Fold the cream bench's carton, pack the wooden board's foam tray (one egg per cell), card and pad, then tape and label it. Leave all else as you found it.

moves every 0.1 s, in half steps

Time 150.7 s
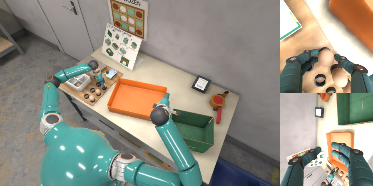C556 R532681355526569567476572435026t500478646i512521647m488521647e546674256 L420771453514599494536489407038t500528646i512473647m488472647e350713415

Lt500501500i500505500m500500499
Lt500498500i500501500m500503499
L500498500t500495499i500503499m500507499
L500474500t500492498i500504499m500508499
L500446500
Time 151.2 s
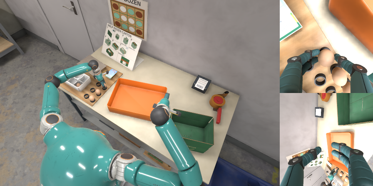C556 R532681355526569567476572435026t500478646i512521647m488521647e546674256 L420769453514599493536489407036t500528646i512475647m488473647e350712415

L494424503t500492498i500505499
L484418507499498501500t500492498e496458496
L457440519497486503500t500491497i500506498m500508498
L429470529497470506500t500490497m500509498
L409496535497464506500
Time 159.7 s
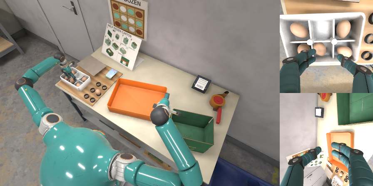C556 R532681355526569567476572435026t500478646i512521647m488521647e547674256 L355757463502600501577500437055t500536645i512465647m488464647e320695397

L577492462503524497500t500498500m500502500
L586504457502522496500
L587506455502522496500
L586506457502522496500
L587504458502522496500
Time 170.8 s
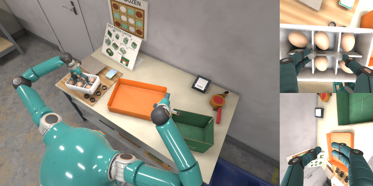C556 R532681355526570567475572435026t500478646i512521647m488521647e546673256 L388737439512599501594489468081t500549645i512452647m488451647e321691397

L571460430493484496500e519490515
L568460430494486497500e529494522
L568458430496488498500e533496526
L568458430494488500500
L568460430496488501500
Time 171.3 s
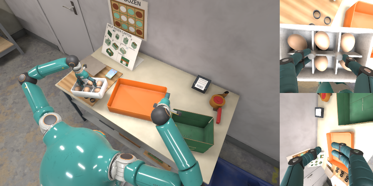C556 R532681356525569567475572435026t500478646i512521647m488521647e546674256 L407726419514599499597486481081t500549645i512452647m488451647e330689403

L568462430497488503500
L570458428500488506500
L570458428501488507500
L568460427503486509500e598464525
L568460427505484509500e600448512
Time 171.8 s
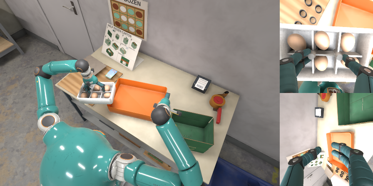C556 R532681356525569567475572435026t500478646i512521647m488521647e546674256 L426716400508600501599492493081t500549645i512452647m488451647e353683412

L568460427507482510500e600434498
L561466436508482509500e591436488
L549472450508484506500e566438479
L529482470e539456480
L510492488500496500500e513482490
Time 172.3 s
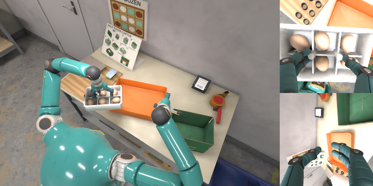C556 R532681356525569567475572435026t500478646i512521647m488521647e546674256 L440708385500600509600499506081t500549645i512452647m488451647e374667409

Le501498499
hold
hold
B501498499
B503494496
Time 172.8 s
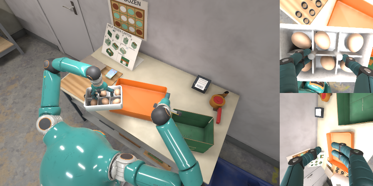C556 R532681356525569567475572435026t500478646i512521647m488521647e547674256 L441708385500600508600499507081t500549645i512452647m488451647e374667409

B506490491
B509485487
B512480484
B514475481
B516471477
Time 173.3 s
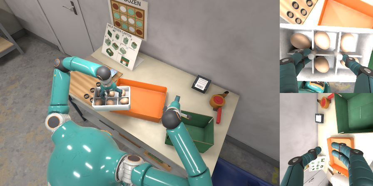C556 R546681350529569566472572436026t500478646i512521647m488521647e555674250 L456708384501600508600499502081t500549645i512452647m488451647e391667412

B518469475
B519467473
B520465472
B521463471
R501500499 B521463470
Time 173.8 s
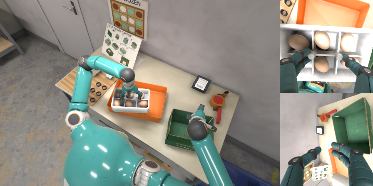C556 R573681337536569563465572440026t500478646i512521647m488521647e572674236 L487708380502600508600499491081t500549645i512452647m488451647e425667414

B520463471
B520464471
L499496499 B519466473
B518469475
B516472477
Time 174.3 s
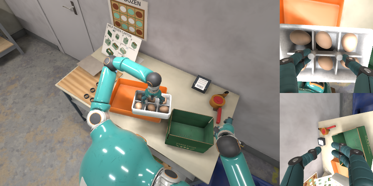C556 R599681320542569558459572444026t500478646i512521647m488521647e587674220 L518708372502600508598499481081t500549645i512452647m488451647e460667413

B515475479
B512479483
B510483487
B507488490
B504493494
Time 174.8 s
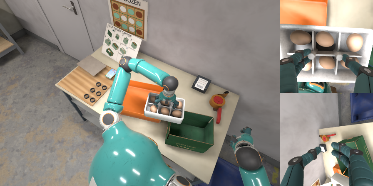C556 R613681310545569556456572446026t500478646i512521647m488521647e594674211 L536708366503600508597499475081t500549645i512452647m488451647e480667411

hold
hold
L522500488
L550504474
L573508461
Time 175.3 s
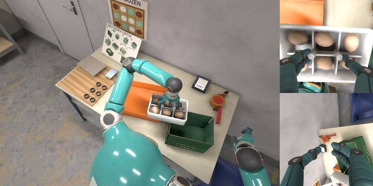C556 R613681309546569555456572447026t500478646i512521647m488521647e595674210 L541709364503600508597499474081t500549645i512452647m488451647e487667409

L586512454
L590512453
L590510453
L592510451
L587510453
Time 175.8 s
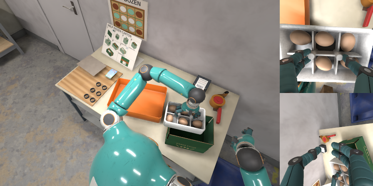C556 R614681309546569555456572447026t500478646i512521647m488521647e595674210 L563712352502600508597500475081t500549645i512452647m488451647e509668394

L575508459
L557506470
L530502485
hold
L500496500
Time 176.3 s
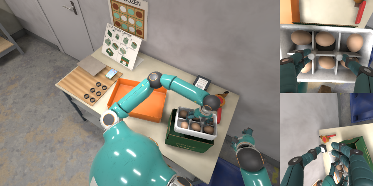C556 R614681309546569555456572447026t500478646i512521647m488521647e595674210 L579714344503600508597499474081t500549645i512452647m488451647e519670384

hold
L499502499
L492532500500500497500e494510517
L486564502499500496500e489524532
L489586503e499538528
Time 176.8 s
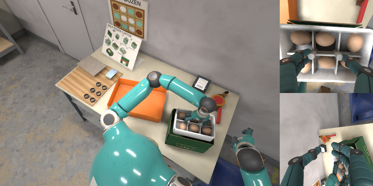C556 R614681309546569556456572447026t500478646i512521647m488521647e595674210 L577721344505600508597497474081t500549645i512452647m488451647e518673388

L497598500e507542519
L499604499
L499602499
L500600500
L500596500
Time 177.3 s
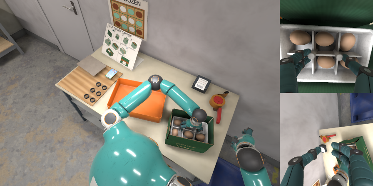C556 R614681309546569556456572447026t500478646i512521647m488521647e595674210 L577750344505600507597497475081t500549645i512452647m488451647e520686392

L499580499
L499562499
L500548500
L500536500t500487500i500510500m500510500
L500518500t500496500i500503500m500503500
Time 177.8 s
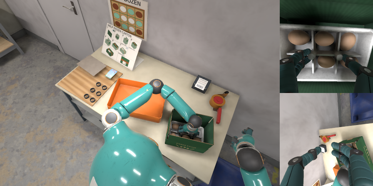C556 R614681309546569555456572447026t500478646i512521647m488521647e595674210 L577767344505600507597497475081t500550645i512452647m488451647e522696392

Lt500501500i500499500m500499500
Lt500502500i500498500m500498500
Lt500503500i500497500m500497500
Lt500504500i500496500m500496500
Lt500506500i500494500m500494500
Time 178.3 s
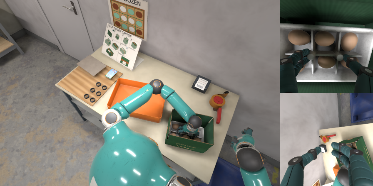C556 R613681309546569555456572447026t500478646i512521647m488521647e595674210 L577767344505600508597497475087t500553645i512448646m488448647e522696392

Lt500506500i500496500m500496500
Lt500505500m500498500
Lt500504500
hold
hold
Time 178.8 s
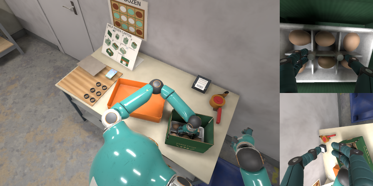C556 R613681309546569555456572447026t500478646i512521647m488521647e595674210 L577767344506600507597496475096t500558645i512445647m488444647e522696392

hold
Lt500501500
hold
Lt500500499
Lt500499500
